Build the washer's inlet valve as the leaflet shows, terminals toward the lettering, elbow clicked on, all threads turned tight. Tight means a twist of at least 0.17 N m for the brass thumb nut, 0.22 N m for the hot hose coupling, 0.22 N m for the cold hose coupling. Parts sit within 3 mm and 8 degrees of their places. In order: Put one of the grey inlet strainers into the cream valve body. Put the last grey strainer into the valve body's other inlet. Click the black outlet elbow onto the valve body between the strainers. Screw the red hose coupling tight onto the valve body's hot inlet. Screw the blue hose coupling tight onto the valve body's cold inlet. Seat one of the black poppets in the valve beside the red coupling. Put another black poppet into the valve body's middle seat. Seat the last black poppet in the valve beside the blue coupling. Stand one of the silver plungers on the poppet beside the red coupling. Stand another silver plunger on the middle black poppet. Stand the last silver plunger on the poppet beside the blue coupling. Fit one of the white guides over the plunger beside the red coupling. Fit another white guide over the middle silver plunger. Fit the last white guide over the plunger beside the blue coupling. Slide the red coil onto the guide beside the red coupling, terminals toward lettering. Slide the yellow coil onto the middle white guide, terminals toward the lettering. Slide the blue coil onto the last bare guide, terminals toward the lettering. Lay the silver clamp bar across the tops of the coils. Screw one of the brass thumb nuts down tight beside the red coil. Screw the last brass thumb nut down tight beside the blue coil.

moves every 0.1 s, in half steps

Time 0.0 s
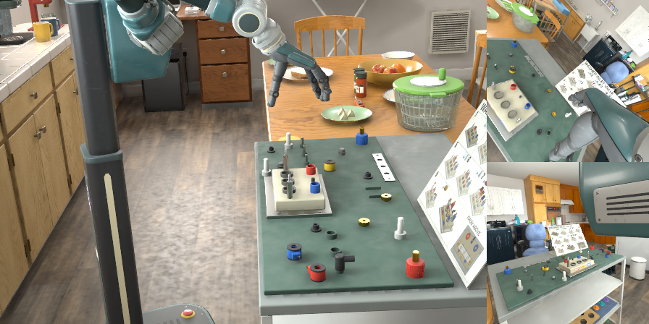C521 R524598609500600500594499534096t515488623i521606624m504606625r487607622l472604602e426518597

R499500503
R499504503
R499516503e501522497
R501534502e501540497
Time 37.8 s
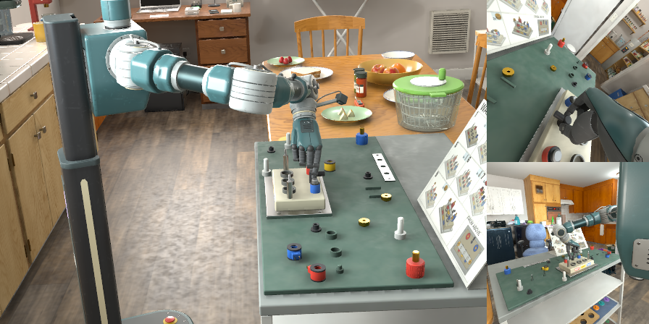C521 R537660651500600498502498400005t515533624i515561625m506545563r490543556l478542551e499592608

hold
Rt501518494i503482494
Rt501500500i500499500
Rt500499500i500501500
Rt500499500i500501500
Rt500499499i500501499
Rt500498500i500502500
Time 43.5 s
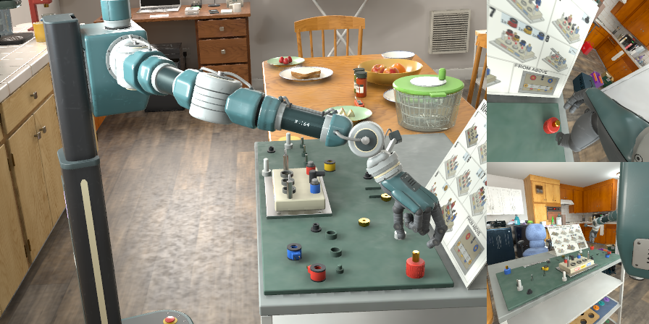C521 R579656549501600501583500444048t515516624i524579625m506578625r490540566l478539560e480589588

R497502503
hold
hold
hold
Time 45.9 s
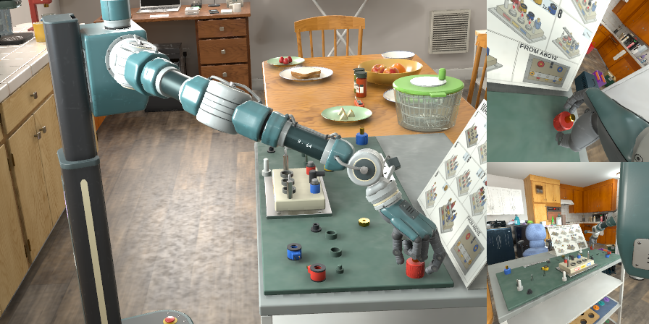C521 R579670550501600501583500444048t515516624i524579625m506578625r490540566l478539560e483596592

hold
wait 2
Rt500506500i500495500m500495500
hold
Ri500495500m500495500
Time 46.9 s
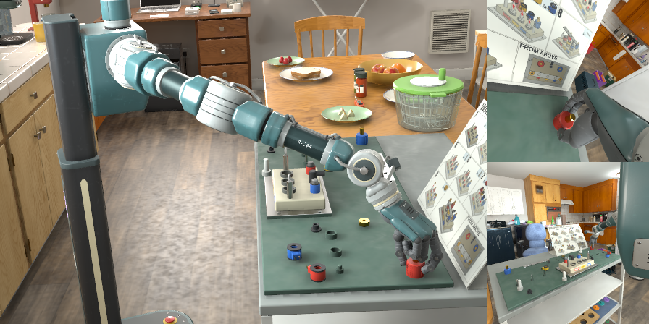C521 R579670549501600501583500444031t515523625i524570626m506569625r490540566l478539560e484596592

Rt500504499i500498499m500499499
Rt501513497i499495499m500496498r500500498l501500498
Rt502521494i499491498m500492497r500500497
R495490504t502521494i499490498m500490497l501501497
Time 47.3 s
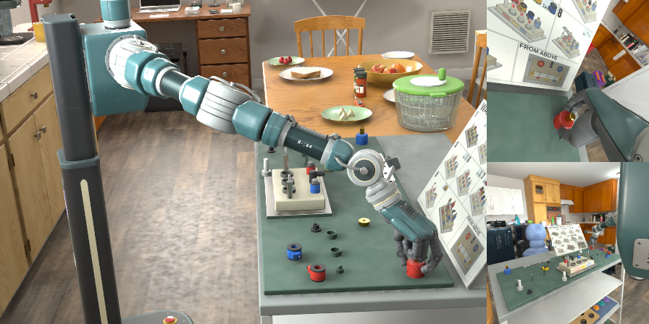C521 R579670549501600501583500444029t515525624i524569626m506569625r490540564l479539558e484596592

R495478504t502521494i499488497m500489497r500500497
R494456506t501514497i499491498m500492498r500500497l501500497
R493434509500496500500r500500497l500500498
R489416517500486500500r500500497l500500498
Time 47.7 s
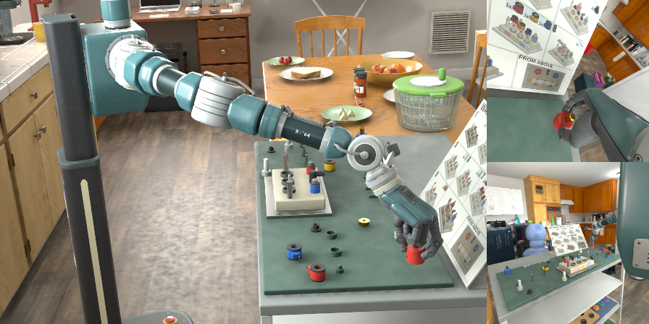C521 R579660550501600501584499446029t515525624i524569626m506568625r490540561l479540555e481592589

R486412531500468500500t501515496r500500497l500500498
R479422548500450500500
R476444562500436500500t501518495r500501498l500501498
R472468570502428499500t501520495i498490498m500491497l500501498
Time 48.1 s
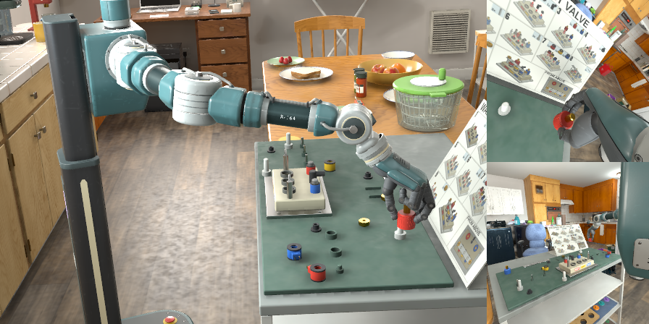C521 R575646560501600500598499481029t515525624i524569626m506568625r491541558l479540553e471588582

R473488572502424499500t502522494i498489497m499490496r499501498
R473496572500424500500r499501499l500501499
R473500572500424500500t502521494
R473500572503424501500r500502499l500501499
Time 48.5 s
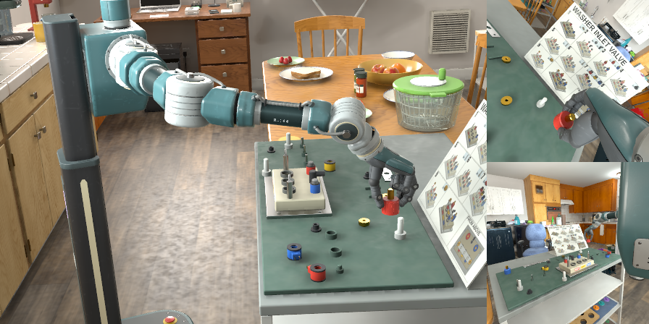C521 R569645574502600500594499535028t515525624i524569626m505568625r490542556l478541551e467588580

R473500572503424501500
R473500572501424502500e531500514
R473500572500424500500e534500517
R473498572502424499500e540502522
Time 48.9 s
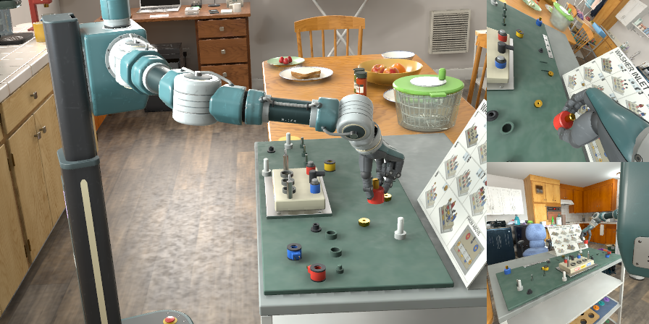C521 R564646589502600500562499578028t515525624i524569626m505568625r490543556l478542551e470587582

R473500572503424501500e543504525
R473500572501424502500
R473500572501424502500
R473500572501424502500
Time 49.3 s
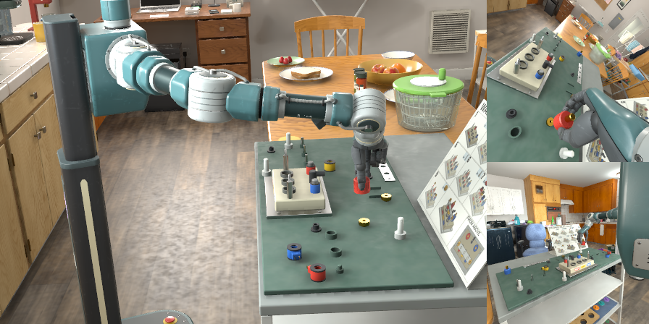C521 R559645603502600501512499599028t515525624i524569626m505568625r490543556l478542551e478588587

R473500572501424502500
R473500572501424502500
R473500572501424502500e544498539
R472500570498424501500
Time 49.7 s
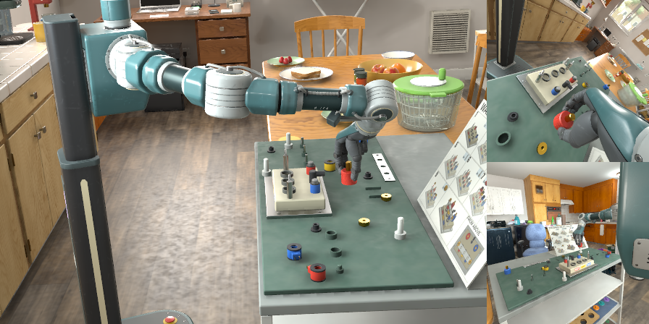C521 R554646617501600501458500591028t515525624i524569626m505568625r490543556l478542551e486588593

R472498570498426501500
R472498570501426502500
R472498570501426502500
R472498570500424500500e535494538
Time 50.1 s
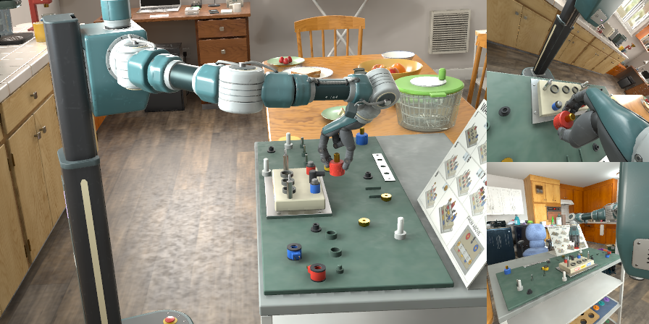C521 R549646632501600501417500556028t515525624i524569626m505568625r490543556l478542551e493588600

R472500570500424500500
R472498570500426500500
R472498570498426501500
R474498569498426501500
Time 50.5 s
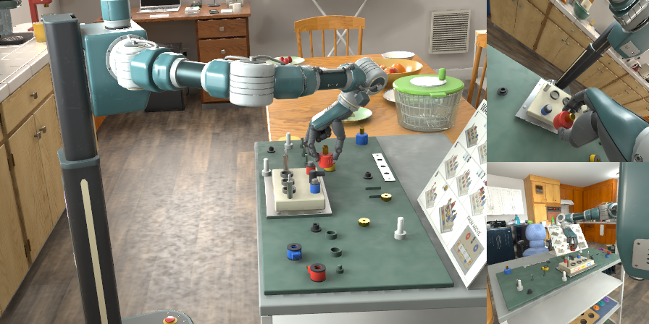C521 R543646646501600501400501504028t515525624i524569626m505568625r490543556l478542551e499587607

R474498569500426500500
R472500570501426502500
R472498570501426502500t501521494i499488497
R476502562500432500500
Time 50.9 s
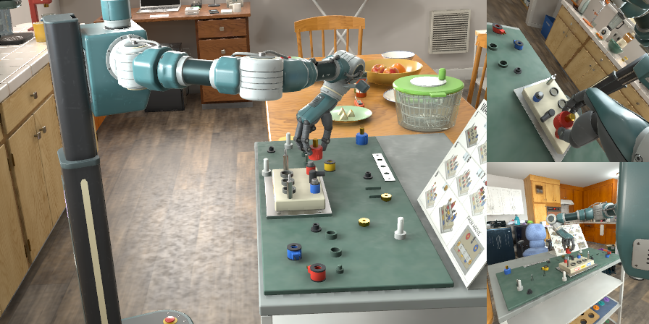C521 R538646660500600501412501452028t515525624i524568626m505568625r490543556l478542551e504587616

R479506552500444500500
R483514536498462501500
R492516518500480500500
R496516506500492500500t500515496i498492497m501494498
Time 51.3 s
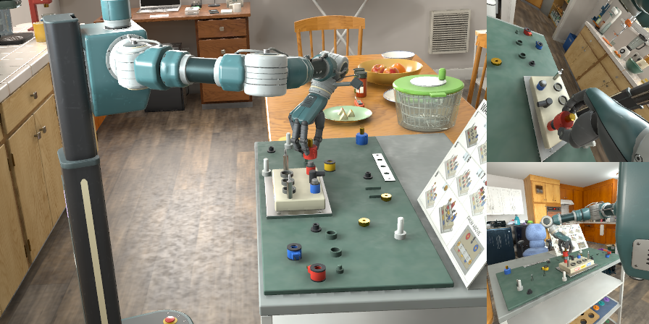C521 R536649666500600501426501432028t515525624i524568626m506568625r490543556l478542551e507587622

hold
Ri499492498
hold
hold
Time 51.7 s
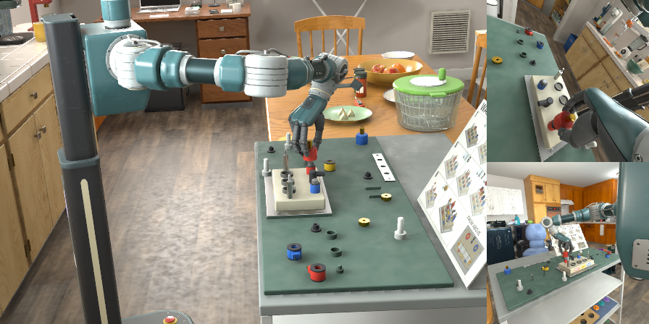C521 R536650667500600501427500432029t514525624i524569625m507568625r490543556l478542551e507587622

hold
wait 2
Rt502515496
hold
R499500498
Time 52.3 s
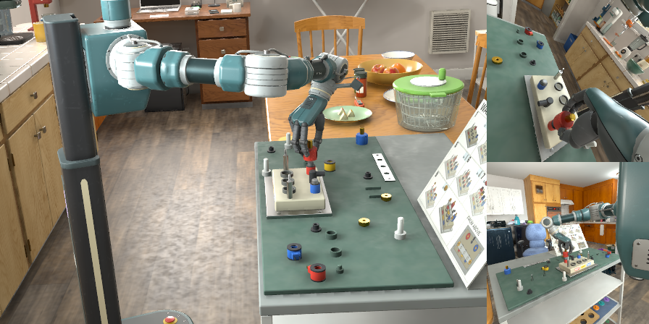C521 R536650667500600501427501432029t515525624i524569625m507568625r490543556l478542551e507587622

hold
hold
hold
R497502503e503492503
R499504503e501490504
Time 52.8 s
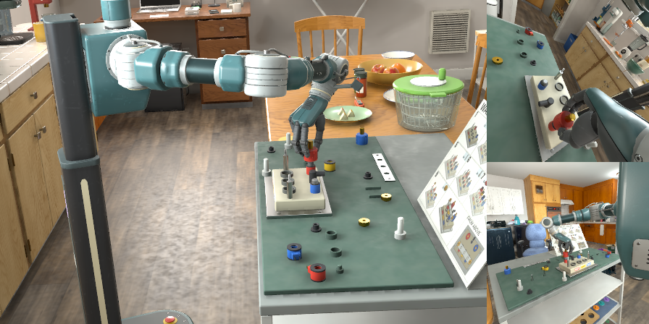C521 R536650666500600501427501432029t515525624i524569625m507568625r490543556l478542551e507587622

R499506503e503494503
R498510501
R498512501t503515497i498491498
R498512501
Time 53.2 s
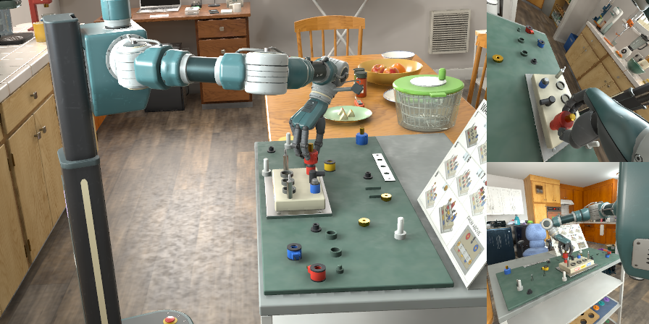C521 R536652666500600501427501432029t515525624i524569625m507568625r490543556l478542551e507587623

R496512501
R496514501
R498516501
R498516501
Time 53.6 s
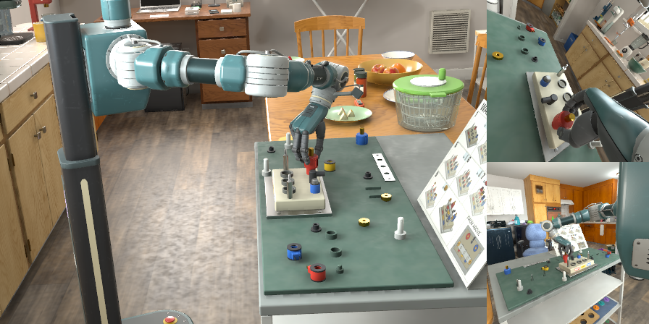C521 R536656666500600501427500432029t516525625i523569625m507568625r490543556l478542551e507588623

R496512501
R496508501
Rt501517496
Rt501519495i499490498m499492498
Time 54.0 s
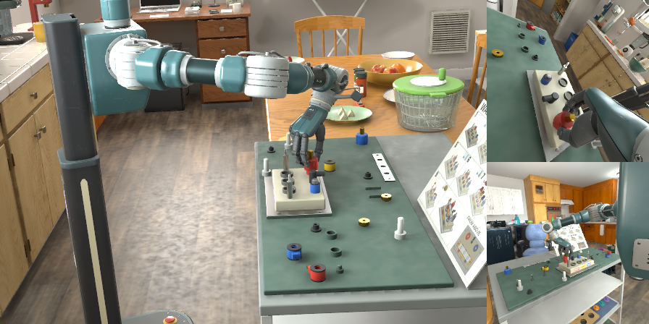C521 R536657667500600501427501432028t516525625i523569625m506568625r490543556l478542551e507589623

Rt501521494i499489497m499491497
Rt501522494i499488497
R498502501500506500500t502522493m500491497e504474505
R498502501499542498500t502523493e502478499
R500502500499584498500
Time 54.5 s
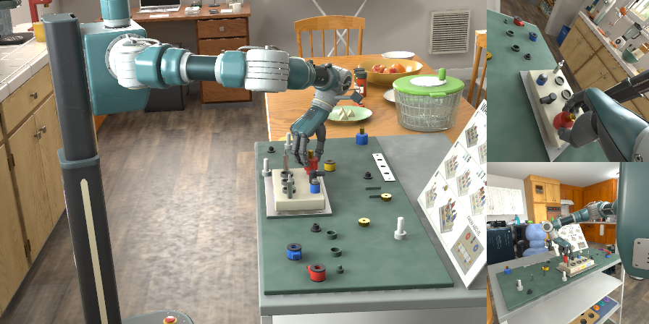C521 R536657667501600500415501448028t515525624i524568625m506568625r490543556l478542551e508586624

R499502498502604499500m500490497e487514469
R499502498502608499500
R499502498500610500500
R499502498500610500500e465506438
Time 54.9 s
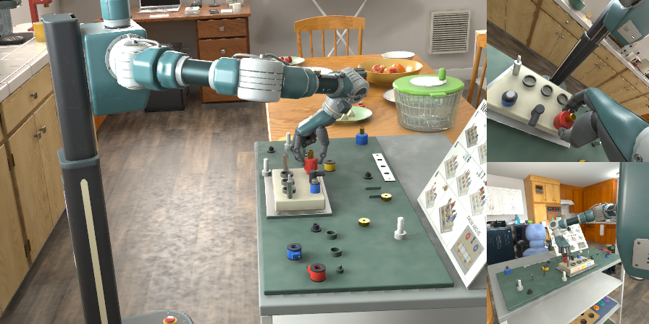C521 R537657667501600500403500522028t514525624i524568625m506568625r490543556l478542551e504588616

R499502498502610499500
R499502498502610499500
R497502499502610499500e443500425
R497502499500610500500
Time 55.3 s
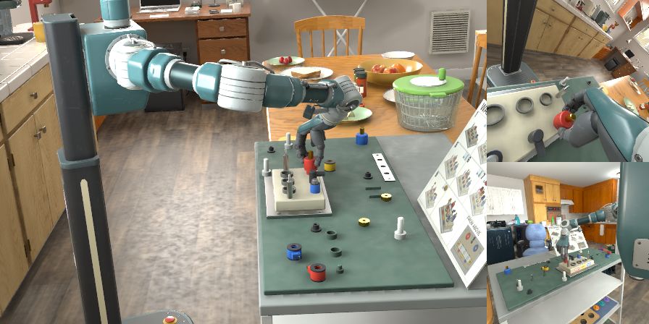C521 R537657666500600501447500585028t514525624i524568625m506568625r490543556l478542551e494588601

R497502499499610498500
R497502499501608497500
R497502499501598497500
R497502497500588500500
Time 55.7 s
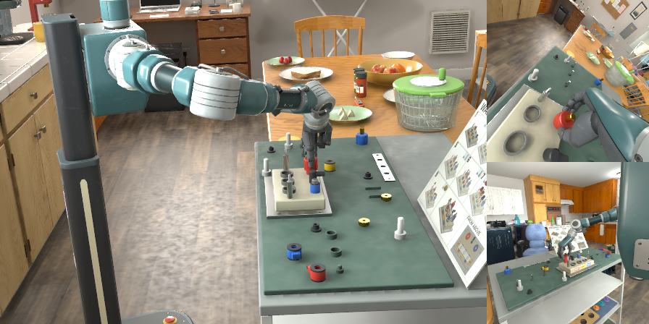C521 R537657666501600500516500599028t515526624i524569625m506568625r490543556l478542551e480588588

R497502499500580500500e462492471
R497502499500574500500
R496502499499570498500
R496502499499568498500
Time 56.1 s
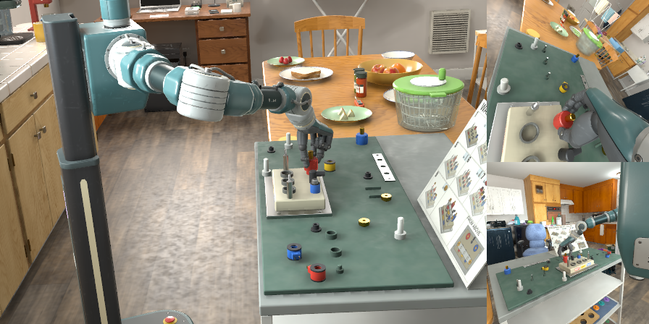C521 R537657666500600501564499577028t515526624i524569625m506568625r490543556l478542551e474587584

R496502499500568500500
R496502499500570500500
R496502501500574500500t504522493i498487496
R496502501498582501500
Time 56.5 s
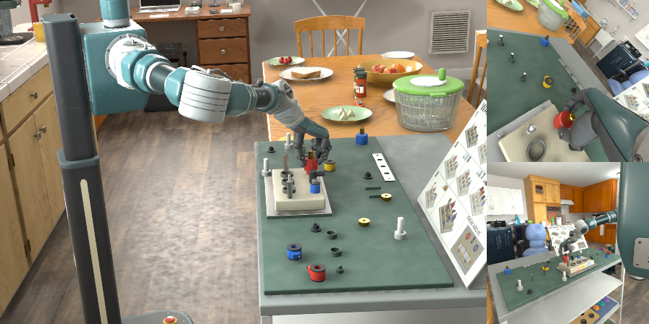C521 R536657666500600502593499536028t516526624i524569625m506568625r490543556l478542551e475588585

R496502501498592501500
R496502501497602499500e570500551
R496502501497606499500
R498502501498608501500
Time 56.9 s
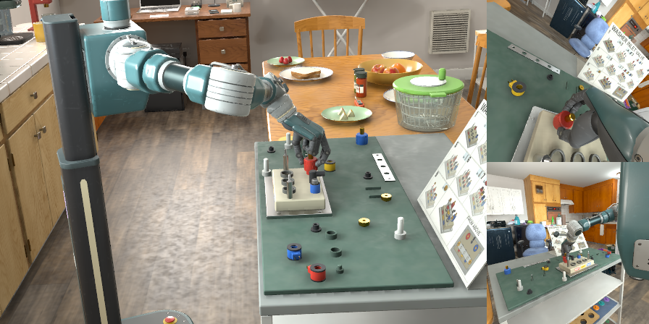C521 R536658666501600501594500465028t516525624i524568625m506567625r490543556l478542551e488588594

R498502501498610501500
R498502501498610501500e564516581
R499502503498610501500t501523493
R499502503498610501500e545508571
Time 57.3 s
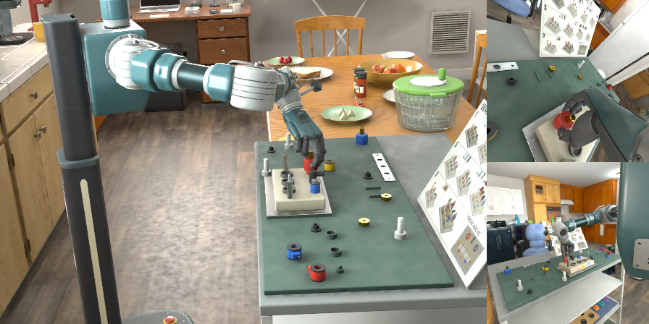C521 R536658666501600502542501409028t515524624i524568625m506567625r490543556l478542551e500592610

R496502501499606503500e538482565
R496500501499574503500
R498500501498534501500
hold
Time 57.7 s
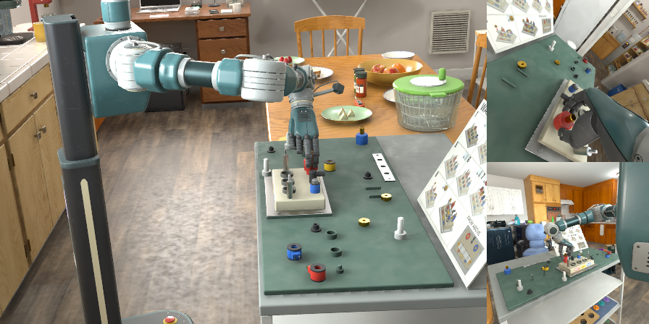C521 R536658666501600501500501400028t514524624i524567625m506567625r490543556l478542551e505590619

Rt505523493i498489497
Rt504520495i499491498m500492497
Rt501509498i500496499m500497499
Rt499500500i501500500m500501500
